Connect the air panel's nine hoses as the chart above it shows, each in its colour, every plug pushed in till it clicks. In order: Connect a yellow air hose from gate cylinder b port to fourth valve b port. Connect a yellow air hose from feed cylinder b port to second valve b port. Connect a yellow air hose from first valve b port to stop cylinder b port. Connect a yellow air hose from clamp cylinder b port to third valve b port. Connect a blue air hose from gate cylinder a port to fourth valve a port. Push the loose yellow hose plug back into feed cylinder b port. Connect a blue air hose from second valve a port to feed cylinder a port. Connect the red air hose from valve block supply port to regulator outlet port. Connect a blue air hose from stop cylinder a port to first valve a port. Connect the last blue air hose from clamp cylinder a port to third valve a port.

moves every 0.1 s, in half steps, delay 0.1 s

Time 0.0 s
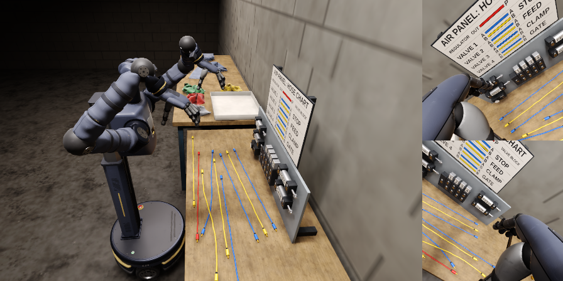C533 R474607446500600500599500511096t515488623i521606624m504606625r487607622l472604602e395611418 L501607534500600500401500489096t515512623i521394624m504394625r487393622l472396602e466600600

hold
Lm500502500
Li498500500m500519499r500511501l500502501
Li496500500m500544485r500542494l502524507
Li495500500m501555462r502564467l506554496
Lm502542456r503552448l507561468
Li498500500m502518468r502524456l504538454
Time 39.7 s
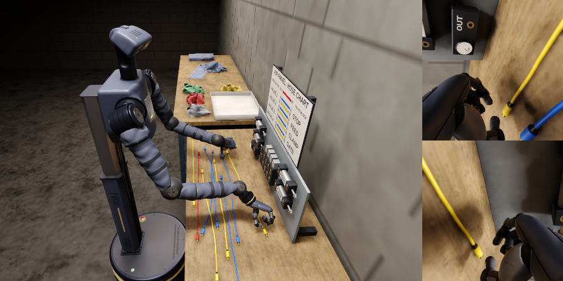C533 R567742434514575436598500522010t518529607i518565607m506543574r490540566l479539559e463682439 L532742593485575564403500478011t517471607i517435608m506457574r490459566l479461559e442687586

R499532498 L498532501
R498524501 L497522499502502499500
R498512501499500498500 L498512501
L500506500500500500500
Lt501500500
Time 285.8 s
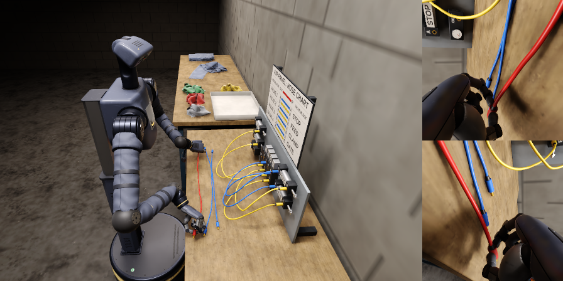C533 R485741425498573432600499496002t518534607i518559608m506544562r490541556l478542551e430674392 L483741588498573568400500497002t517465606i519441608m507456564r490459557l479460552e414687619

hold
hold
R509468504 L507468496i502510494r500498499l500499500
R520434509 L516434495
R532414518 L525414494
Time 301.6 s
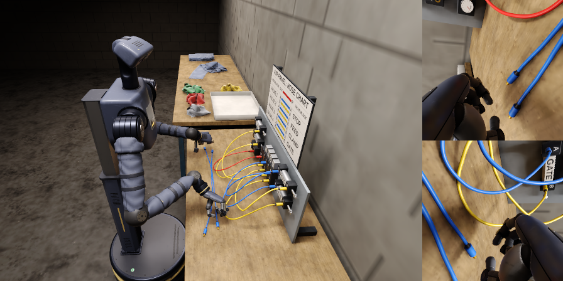C533 R512735444507576436599500510010t517529606i518565608m507543574r490540566l479539560e430692413 L494735603488577563402500480011t518471606i518435608m506457574r490460566l478461559e401697600

hold
hold
R500526493497500499500 L497524507504500502500
R500548488494502499500 L496548512507498503500
R499552491494502499500 L496552509507498500500e502502496
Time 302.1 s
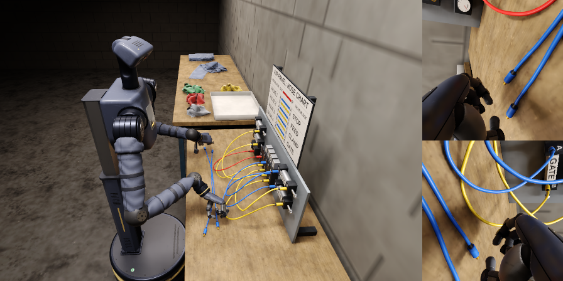C533 R512740443506575434600500509010t517529606i518565608m507543574r490540566l479539560e430693414 L493740604486575565402499480011t518471606i518435608m506457574r490460566l478461559e401698599

R500544496494500499500 L499544506504498500500
R499534498 L499534503503498501500
R497524499498500501500 L500524500
R499512498 L499512498
L497504499500500500500
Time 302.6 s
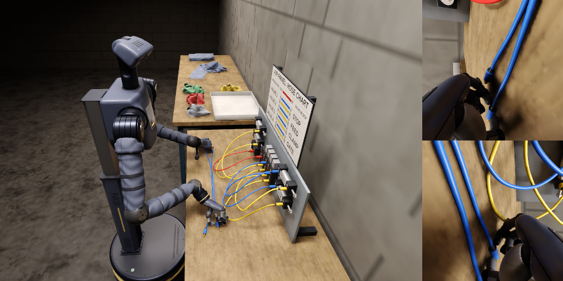C533 R512748442507573432600500509010t517529606i518565607m507543574r490540566l479539560e430694416 L493748605486573566402500479010t517471606i518435608m506457574r490460566l478461559e402698598

R500506500
Lt500500501
Rt501503501i501496501 Lt500497501i500504501
Rt501504501 Lt500496500i500505500
Rt501504500i501495500
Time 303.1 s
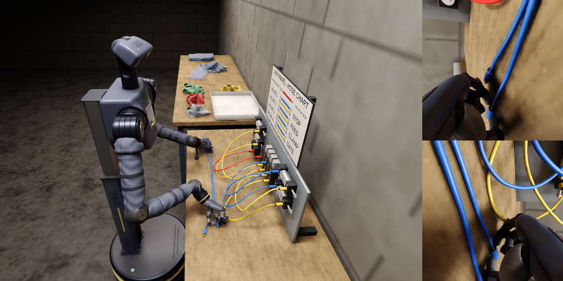C533 R512748442507573432600499509008t517531607i518563608m507543574r490540566l479539560e430694416 L493748605486573566402501479007t517469606i518437608m506457574r490460566l478461559e402698598

Rt501503500i501495500 Lt501497500i501506500
Ri500495500
Rt500502500i500495500 Lt500498500
Ri500497500 L497506499t500501500i500501500
Rt501507496i501492496m500500499r500500498l500500499 Lt501494496i502509495m500500498r500500498l501500499
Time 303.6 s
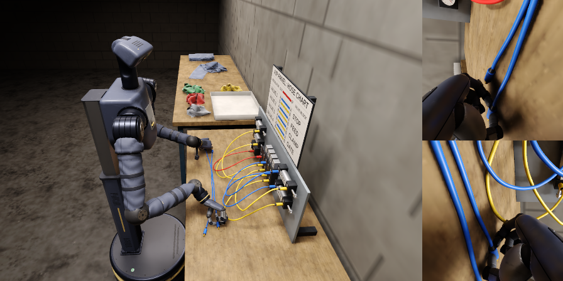C533 R512748442507573432600499509003t517534607i518560608m507543574r490540566l479539560e430695416 L493748605486573566402501479003t517467606i518440608m506457574r490460566l478461559e402698598

Rt502516491i503484490m500500497r500500497l501500497 Lt502485491i503516490m500500497r500500497l501500497
Rt503522486i505478485 Lt503479487i505521486m500500497
R496506500m500500497r500500497l501501497 Lm500500497r500500497
Rm500500497r500500497l501501497 Lt503479487i504522486m500500497r500500497l501500498
R496504500m500500497 L497502499m500500497l501499498
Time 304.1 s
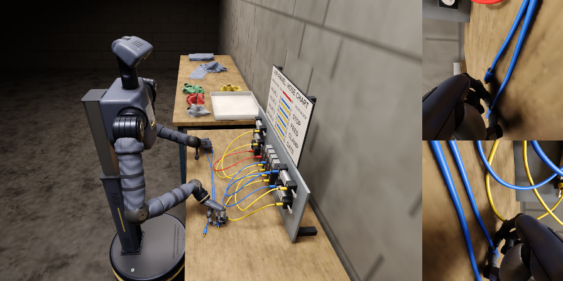C533 R512748442507573432600499509001t517535606i518560608m507543570r490540562l479540556e430695416 L493748605486573566402501479002t518465606i518441608m506457570r490460562l479460556e402698597

R496496500m500500497r500500497l500500498e503494493 L497494499m500500497r500500497l501499498
R496484500i505477485m500500497l500500498 L497484499i505522485m500500497l500500498
R499468503t503520487i504478486m500500497r500501497l500500498 L501468497t502480487i505520486m500500497r500499497l500500498
R499462506t503517490i504482489m500500497r500501497l500501498 L501462494t501483489i504516489m500500497l500500498
R500474504t502512493i503486492m500500497l500501498 L501472494t500488492i503512492m500500497r500499497l500499498
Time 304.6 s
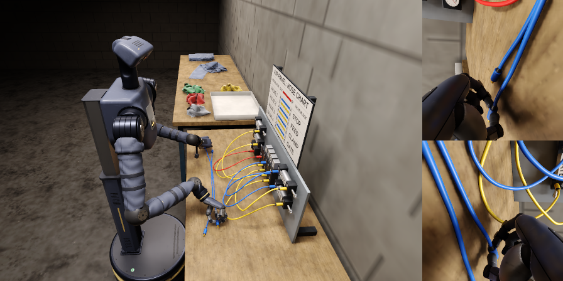C533 R512742443506573432600500509001t517535607i519559609m507543565r490541558l479540552e430693415 L493742605486573566402500479002t519466607i518442608m506457565r490459558l479460553e402698598

R501490502t502510494i502488493r500501498 Lt499490494i502510494l500499498
Rm500501498l500501499 Lm500499498r500499498
Rr500501499 Ll500499499
hold
Lt502490495m500499500r499498499
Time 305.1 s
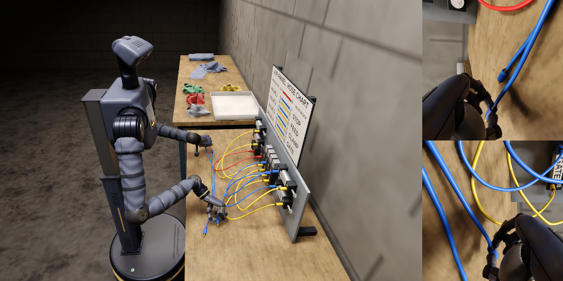C533 R512741443506573432600500509002t518534607i519559609m507544562r490542556l478542551e430693415 L493741604486573566402500479002t517466606i518442608m506456562r490458556l478458551e402698598

hold
R500476504 L503478498
R503444508 L507444496
R508418514 L515416493
R510404520e533498503 L520404490501500502500e538504504
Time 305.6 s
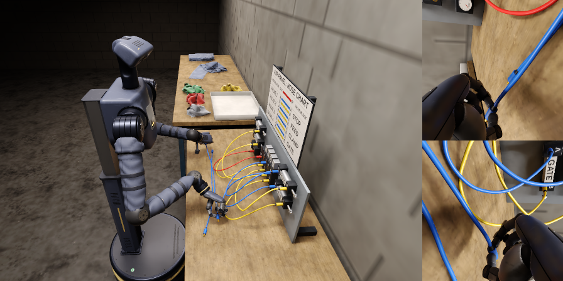C533 R513731445507573432600500509002t518534607i519558609m507544562r490542556l478542551e432693414 L495730603486573566402500479003t517466606i518442608m506455562r490457555l478458551e404698598

R514400529493500500500 L528402487506500506500e561506500
R517404539485500498500t501513493i502487492m500501500r499501500 L533404484512500511500t502489494i502512493
R519416545477494498500t502515491i503485490 L535416485518506517500t503486492i503514491
R520430547473486498500t502517489i503483488 L535428488520514521500t503485491i504515490
R521440548472480496500t502519489i504482488e533510545 L533440489523518521500t502489494i503511493e561496492
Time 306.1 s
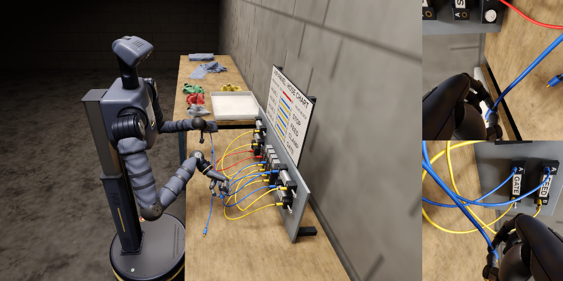C533 R517706454512562422599500515002t518534607i518558609m507545562r490543556l478542551e446694423 L503706600482563575402491483003t518466606i518442608m506455562r490457555l478458551e423699597

R521446553472476494500t501514491i503486491r500501499e513518555 L532446487523522518500t501490495i502510494e545502474
R523452556475474494500t500511493i502488493e502520556 L535452488521526515500e532504468
R525454560478470495500t501511494e508512547 L538454488519528512500i500511494e530498488
R528460563485468495500t501512494e519502531 L539460490517530508500
R531464565491466496500t501511494i502489494 L541466491513534506500i502510494
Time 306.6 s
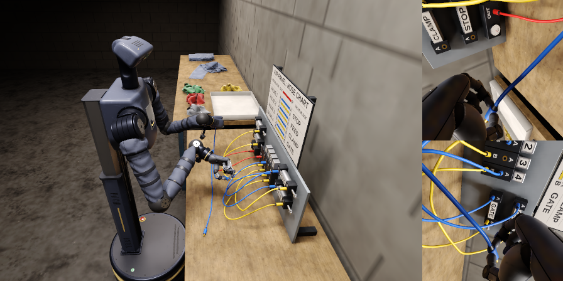C533 R525693470535544417592500539003t518534607i518558609m507545562r490543555l478542551e450697435 L513693597494545589402479504003t518466606i518442608m506455562r490457555l478458551e433698594

R532470567494466499500t501512493i503488493 L541472491509534504500t501488494i502512493
R532476567498466501500t501513493 L540476492508536502500t502486492i503514491
R532482563500466500500t501515491i502485490 L539480494504536500500t502484491i504516490
R531486561501466502500t502517491i499484489 L539486494500538500500t502481489i504518488
R531492561499466503500t504518490i500482487 L539492494500538500500t502479487i504519486
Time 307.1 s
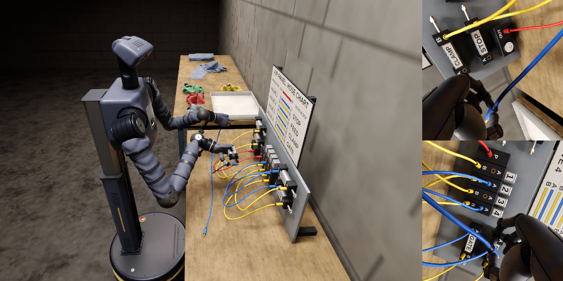C533 R534687488559542431576502565001t516536605i522558609m507545562r490543555l478542551e458695439 L526687595523540589409477535003t518466606i518442608m506455562r490457555l478458551e436694602

R534494559498466501500t505520488i501479485 L540496496500538500500t503478486i505521485
R535498556498466501500t506522486i504478483 L538498497499536498500
R534502554501466502500 L538500497499536498500
R533506553499466503500 L538506497500538500500
R534510550499466503500 L538510497500538500500
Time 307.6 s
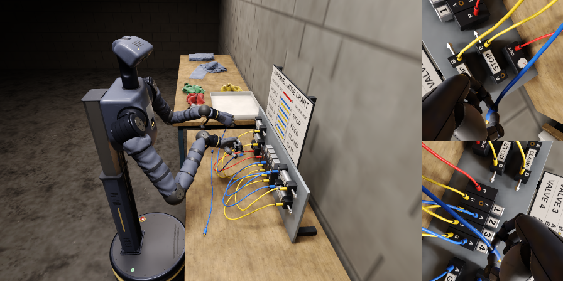C533 R544686504577542451552505585002t517535607i518558609m507545562r490543555l478542551e465691440 L537686594552540576426476563002t520466607i518443608m506455562r490457555l478458551e434688613

R535514549498466501500e531476485 L539514499497538499500
R536518546498466501500 L539518499497538499500
R537520540499468503500 L538522500495536503500
R535522537500470507500 L535524499492536505500t500477485
R532524532499472510500 L533524500486534508500
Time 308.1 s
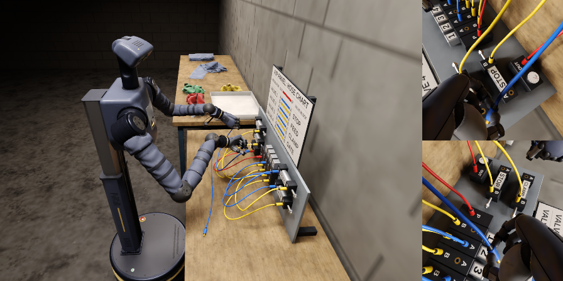C533 R554691517586543474525507597002t518534607i518558609m507545562r490543555l478542551e473685438 L548692592573543553452478585002t520466607i518443608m506455562r490457555l478458551e435679624

R530524526501474513500 L532524501484532512500
R530526521501476516500 L530526503482530513500
R528528518501478516500 L528528504482530516500
R526530515499480517500 L527532505481528519500
R527530514499482517500 L528532506479524520500
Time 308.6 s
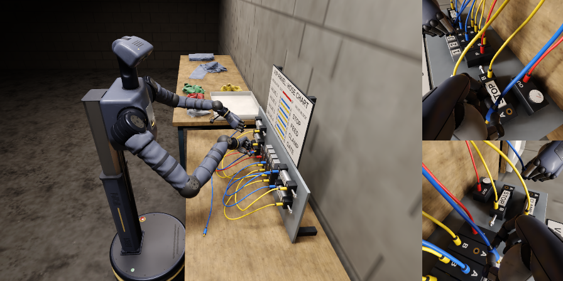C533 R561699524583555492503510599002t519534607i518558608m507545562r490543555l478542551e482676437 L556699592577559524479488597002t520466607i518443608m506455562r490457555l478458551e442666632

R529534513499486517500 L530538503479520520500t500479486i504518487
R530542510499488517500 L531542500481518519500t499482488i503516489
R525542506501492513500t501521485i504481486 L525542499486512516500t499486491i503512492m500499499l500500499
R520536502500498507500t502523484i505479485 L518536498492506510500t498490494i501509495
R510522501499500503500t501521486i504481487 L511524498i502510494
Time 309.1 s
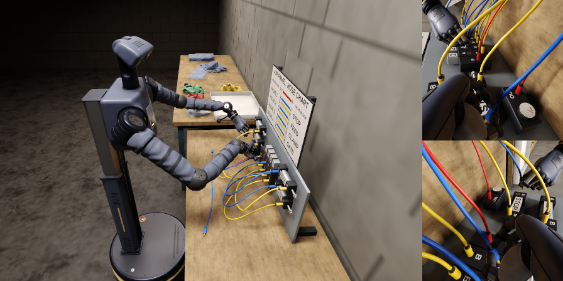C533 R568710527576565499493510599002t519534607i519558608m507545562r490543555l478542551e488670441 L563711592569572505493500600003t518466606i518442608m506454562r490456555l478458550e453668624

Rt501517489i503484490m500500499l500501499 Lm500501501l500500501
Rt500512492i502488493r500501499
Rt500511493i502489494r500500499
hold
Rm500500501r500500501l500499501
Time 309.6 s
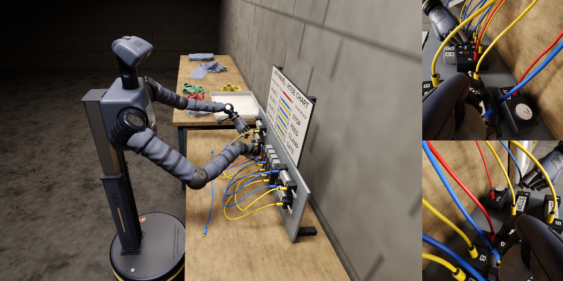C533 R569710527576565499493510599002t518534606i519558608m507545561r490544555l478543550e488670441 L564712592569572505493500600002t517466606i519442608m506455562r489456555l477458551e454669623

R500500500
hold
hold
R504502500500504504500 L506504501499494503500
R510502501499506510500 L511508503499490506500
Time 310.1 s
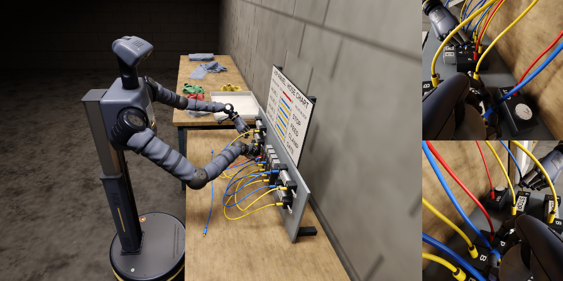C533 R569711527575566498494510599002t517534606i519558608m507545562r490544556l477542551e488670442 L564712592569572506491500600002t517466606i519442608m506455563r489456555l477458551e454669623

R513500501500506507500 L512506500
R510500501 L510502501
R507500500 L507500500
R507498500 L507498500t502491495l501500500
R507500500 L507498500
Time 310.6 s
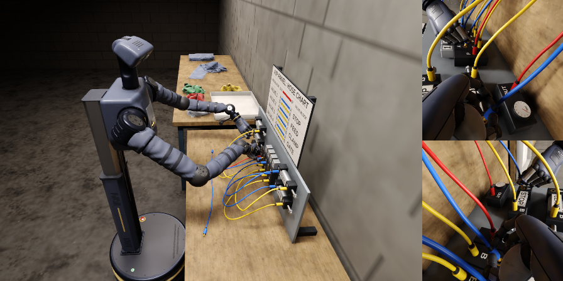C533 R572711527573568496496510599002t517534606i519558608m507545562r490544556l477542551e490669444 L567713592567574508488500599002t517466606i519442608m506455563r489456555l477458551e457669621

R507500500499500503500 L509498499501500502500
R507494500500500514500 L507496500499500510500
R507490500500502526500 L507490500498500520500
R507488500500504533500t502514493i502488493l501500500 L507488500499500524500t502488494i502512492
R507490500499504532500t502516491i502486491 L507488500498500523500t502486493i502514491
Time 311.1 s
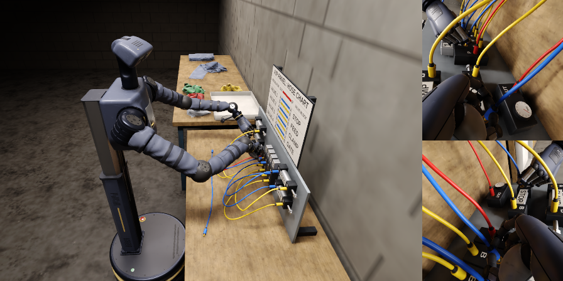C533 R573710527561579494496510599002t518534606i521557608m507545562r490544556l478542551e493664448 L568712592558581507489500599002t518466606i521442608m506455563r489456555l478458550e462665619

R504492502498502520500t502518489i501484489 L504492500498500515500t502484491i501516489
Rt502520488i498483488 Lt502481489i499517488
Rt504522486i503480486 Lt503479487i503520485
Rt504523484i505479484 Lt503478486
R503498498500500500500
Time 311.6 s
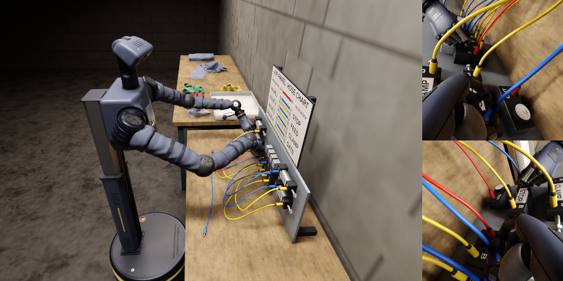C533 R572709527554584493496511599002t518534607i518558609m507545562r490544556l478542551e495661451 L568711592552585506489500599002t518466606i518442608m506455563r489456555l478458550e465663618

hold
hold
R507498496500500493500 L508496505500498493500
R516498495501498483500 L515496505502498480500
R522498493502498473500 L519498507504500472500
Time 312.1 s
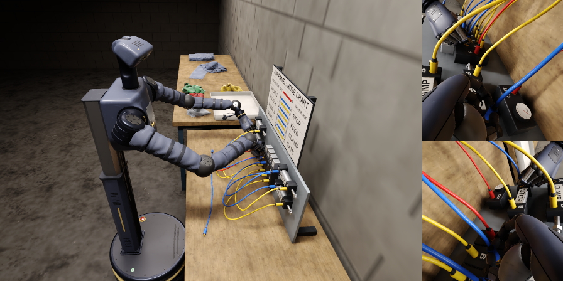C533 R573709528558581494495510599002t519534607i518558608m507545562r490544556l478542551e494662450 L569711592557582506489500599002t518466606i519442608m506455563r489456555l478458550e464665618

R524498492503498470500 L522496510503498470500
R524498492502500477500 L522496510502498477500
L520496509501498487500
Rt498522486
R519498493499500498500
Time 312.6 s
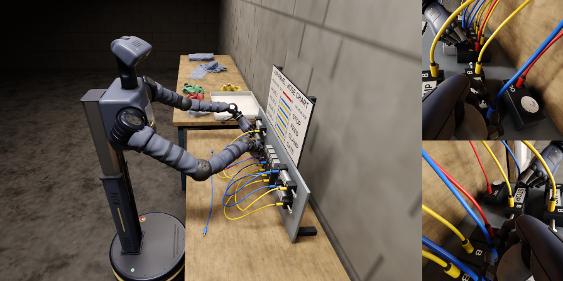C533 R575709528569572496495510599001t523535605i518558608m507545562r490544556l478542551e492665448 L571711592569572507489500599002t520465605i519441608m506455563r489456555l478458550e460668618

hold
Lt501480488i505522484
hold
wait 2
R506502494t498514492i503485491 L499500506t500486492i503516490
R492504495t499504498i501496498 L485502502t500497498i501504498
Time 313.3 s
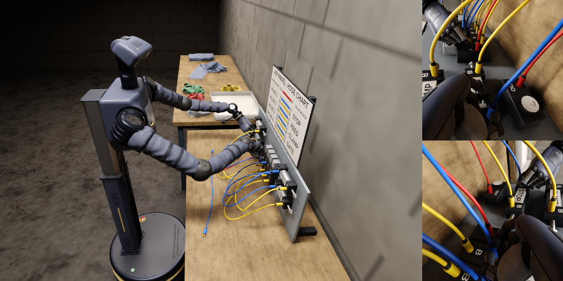C533 R575709528570572496494510599001t522536605i518558608m507545562r490544556l478542551e492665447 L571711592569572508489500599002t520465606i518441608m506455563r489456555l478458550e460668619

R478504495t501499500i500501500 L472504501t500501500i500499500
R468502494500502500500t501497500i499502500 L464502499t501502500i500498499e469500526
R472502496 L471500499
Li499498500m500500501r500501501l500500501
Rt499501501i500501500m500499503r500498502l500499502 Lt499500500i499499500m500501505r500502504l500502504
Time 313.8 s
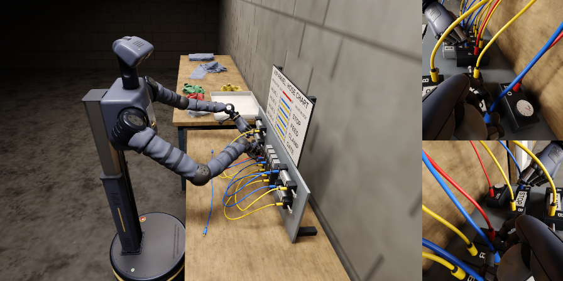C533 R570709527570571496496510599005t522533605i518560608m507545562r490544556l478542551e490668444 L565711592569572508488500599005t520467606i519439608m506455563r489456555l478458550e454668623

Rt497501501m500498507r500499503l500499503 Lt498500501m500501506r501503505l501503504
Rt496501501m500499508r500498506l501498506 L502500499m500500506r500502507l501501503
Rm500499507r500499503l500499504 Lm500500506r500501505l501502503
R496496500t498500500m500500505r500497504 Lt499500500m500500502l501502503
Rm500500502r500499505l500500502 Li500501500m500500502r500500502
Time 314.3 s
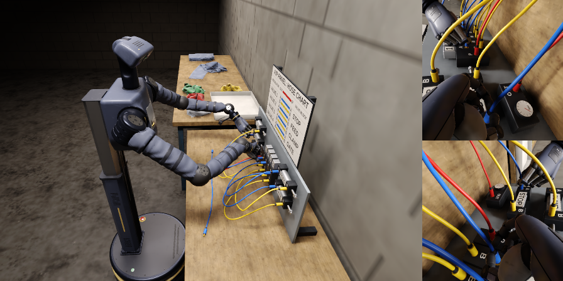C533 R570709527570571496496510599004t519533606i518561608m507543571r490541561l478540556e490668444 L565711592569572508488500599005t518467607i518438608m506456571r490460563l478461556e454668623

Rm499500502r500499503 Lm500500502r500500502l501500502
Rr500500502 Lr500500502
Rr500500501l501500501 Lm500500502
Rl501500501 Lm500500502l500499501
R497498499t499504500i500494499l501499502 L500500500t500496500i501506500l500499501
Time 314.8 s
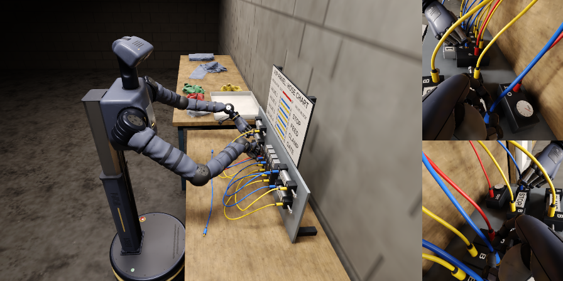C533 R570709527570571496496510599004t518533606i518561608m506543574r490540565l478540558e490668444 L566711592569572508488500599004t518467606i518439608m506456573r490460566l479462558e454668623

R497500499 L504500500
R497500499i501495500 L507500500t500496500i501506500
Rt501502498i501497498 Li500500499
R506500499t501503498i501496498m500501499r500500499l500501498 L506498501t500499498i500505497m500500499
R516500499t501504498i501495497m500500498r500500497l500500498 L509498504t501490493i502513491m500500497r500500497l500500498
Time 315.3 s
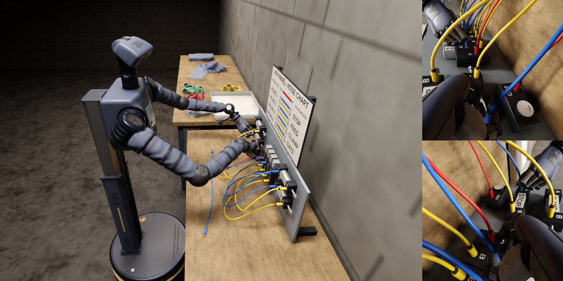C533 R570709527570571496496510599000t518536606i519557608m506543574r490540566l479539560e490668443 L566711592569572508488500599000t518463606i519443608m506456574r490460566l479461559e455668622

R523500500m501500497l500500497 L515500505t503482488i505520486
R528500496t499505498m500500497r500500497l500500497 L520500506t503479486i505522484m500500497r500500497l501500497
R530500495t499506498i500494498m500500497 L522500505m500500497r500500497
R528502496t499507497r500501498l500501498 Lt502480488i504521486m500500497l501499498
Ri501494498 Lm500500497r500500497l500500498
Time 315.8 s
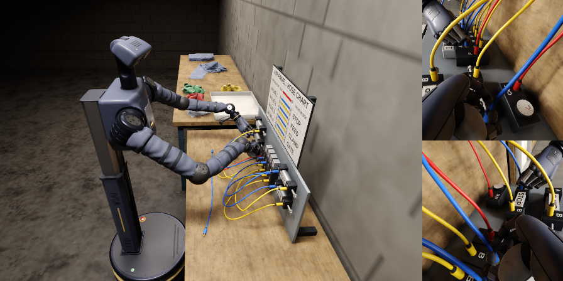C533 R571709527570571496495510599000t520535606i519556606m506543569r490540562l479539556e491667445 L567712592569572508489500599000t518462604i519446606m506456570r490460562l479461556e457668621

Rt499508496i501493498 Lt502481489m500500497r500500497l500500498
Rt499509496i501493497 Lm500500497l500500498
R513502499t499508497i501494498l501500501 L515496505t502483490i504518488m500500499
R504502500t498502499i500501500m500500502r500500502l500500502 L506498501500500500500t500493497i501508495m500500503r500500502l500500502
R493492500t498496500i499507501r500500504 L494492499t500504502i499494500m500500506r500499505l500499504
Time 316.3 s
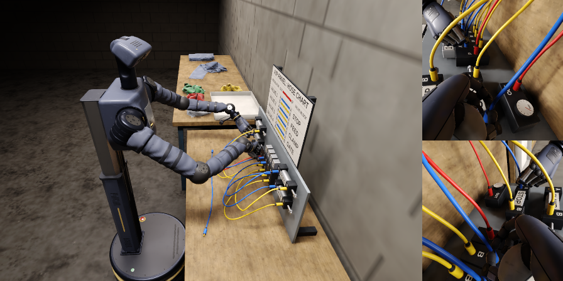C533 R572709527570571496496510599000t520535606i519556606m506543569r490541561l479540555e491667445 L567712592569572508489500599000t518462604i519445607m506456566r490460559l479460553e457668621

R482478502t498493502i499509502m500500502r500499505 L485476498t499509504i498490501m500500506l500501505
R464460503i499508501m500500502r500500502l500500502 L470456497t500510504i499489501m500500505r500500504l500501504
R449442501t499496501i499504501m500500502r500500502 L450442496t500507502i499493501r500500502
R434448489502504499500m500500503 L436448495500496500500t500502499i500498500r500500502
R422474469502512499500t500500499l500500501 L424474496498490501500r500500501
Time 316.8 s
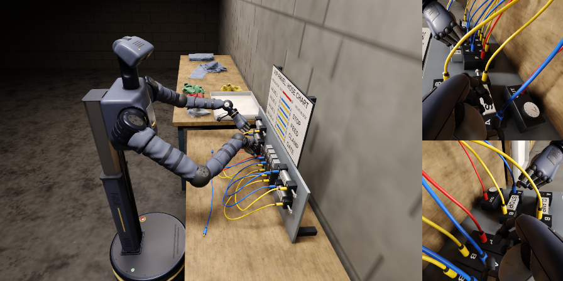C533 R563699527570571496496510599010t517529607i518565608m506543572r490540566l478540558e489667438 L559702592569572508489500599012t518472608i518434608m506457574r490459565l478461559e448664630

R418500452501522502500 L424496496498484501500t500499499
R425508441503532501500 L432506497499476503500
R435512437502538499500l501499501 L444510497499472503500
R441516436502538499500 L451512497498472501500
R447516434502538499500 L457514499498472501500
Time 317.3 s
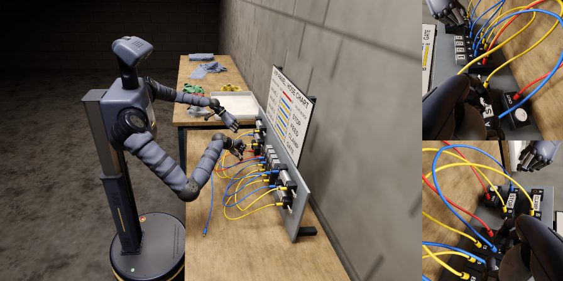C533 R543699512568571480521508598010t518529607i517565608m506543574r490540567l479539559e476678426 L541702591565573521470500595011t518471606i518434608m506457574r490459566l478461559e432661638

R450520432503540501500 L460516499498472501500
R453520433503540501500e453522473 L462516500498470501500
R455520432502538499500 L465518501500470500500
R456522433500538500500 L468518501500470500500
R458524432500538500500 L467520500498470501500
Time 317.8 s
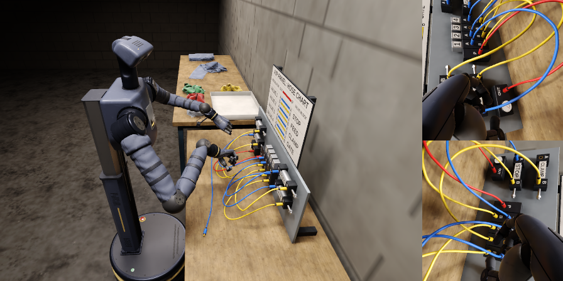C533 R530704493557572460553504585010t518529607i517565608m506543574r490540567l479539560e463684418 L530706592557574536446501584011t518471606i518435608m506457574r490460566l478461559e422669635

R460524433502538499500 L469520500498472501500
R460524433502538499500 L471520502501472502500
R463526433502540499500 L472520501501470502500
R463526433502538499500 L474522500500470500500
R463526433503538501500 L473524503500470500500e479538463
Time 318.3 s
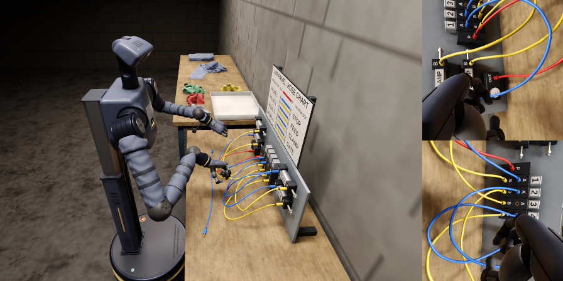C533 R519711475541573444579502561010t518529607i517565608m506543574r490540567l479539560e449687413 L522712593545575549425501566011t518471606i518435608m506457574r490460566l478461559e415680626

R464526435503538501500 L473524503500470500500
R467528436500538500500 L474524500499472503500
R467528436500538500500e467500485 L477526500499472503500
R470530436502538499500e470498486 L479528501500472500500
R471532438502538499500 L478530499500470500500
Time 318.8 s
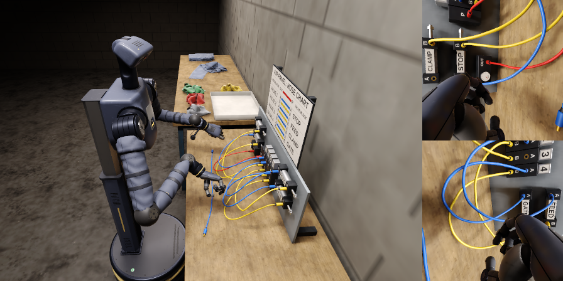C533 R509718457520574436595501530010t518529607i517565608m506543574r490540567l479539560e439688408 L515719594529576558410501544011t518471606i518435608m506457574r490460566l478461559e410689615

R469532439503538501500 L478530499501470502500
R470532441503538501500 L479532501499472503500
R474536443502538499500 L482534502498472501500
R476540447502538499500 L484538501500472500500
R480544456502532499500 L486542500501476502500
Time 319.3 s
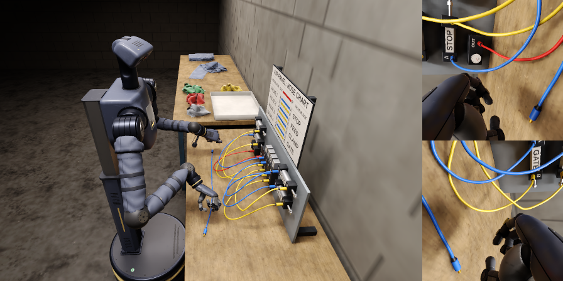C533 R500727441497576435600500495010t518529607i517565608m506543574r490540567l479539560e431689407 L509727594512577563402501518011t518471606i518435608m506457574r490460566l478461559e407697602

R485544469500522500500 L488544500501482502500
R491534482500514500500 L494534501500488500500
R496516493 L498516501
hold
R500500500
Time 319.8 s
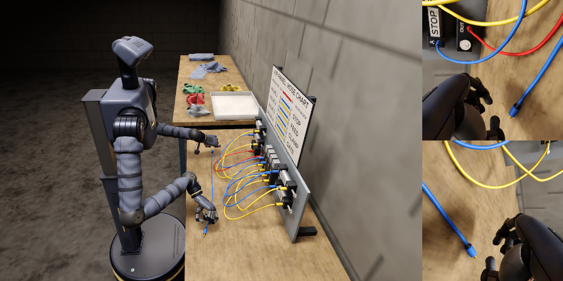C533 R497735434487576437598499479010t518529607i517565608m506543574r490540567l479539560e428690408 L506735594504576564400500506011t518471606i518435608m506457574r490460566l478461559e407699597

hold
hold
hold
R503500501
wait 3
R499524494498500501500e502498499 L500524507503500501500
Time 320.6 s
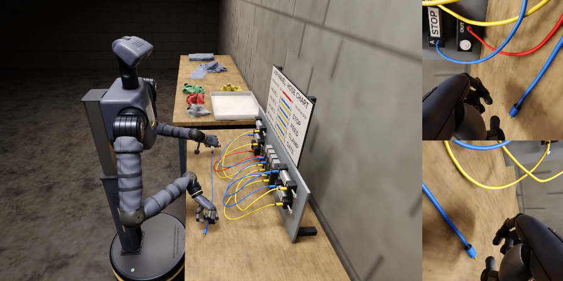C533 R498736435487576437598500480010t518529607i517565608m506543574r490540567l479539560e428690409 L506735594504576564400500506011t518471606i518435608m506457574r490460566l478461559e407699597

R495548489494500501500 L499548513504500500500
R496552490494500501500 L499554510506500499500
R497544495496500500500 L500544504506500499500
R499534498 L501532502
R497524499498500501500 L500524500
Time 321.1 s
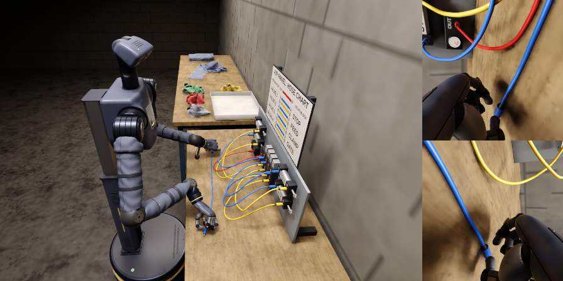C533 R497746432486573433598500479010t518529607i517565608m506543574r490540567l479539560e427691411 L506746596504573568400500506011t518471606i518435608m506457574r490460566l478461559e406699596

R500512500 L500512500500500500500
hold
L500504500
Ri500499500 Li500501500
Rt501504500i501496500 Lt500497500i500504500
Ri501495500 Lt500496500i500505500
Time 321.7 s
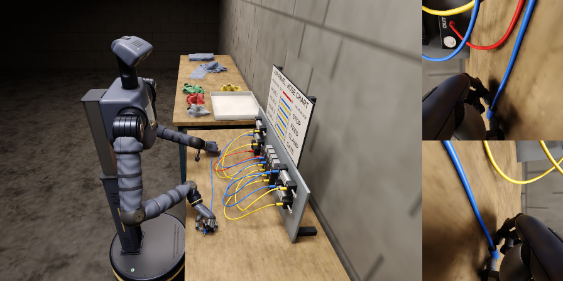C533 R497748432486573433598499479010t517529606i517565608m506543574r490540567l479539560e428692411 L506748596505573568400501506010t517471606i518435607m506457574r490460566l478461559e406700595

Rt501504500
Ri500495500 Lt501497500i501505500
Rt500502500i500495500
Li501505500
Rt500502500i501495500 Lt500499499i500503499
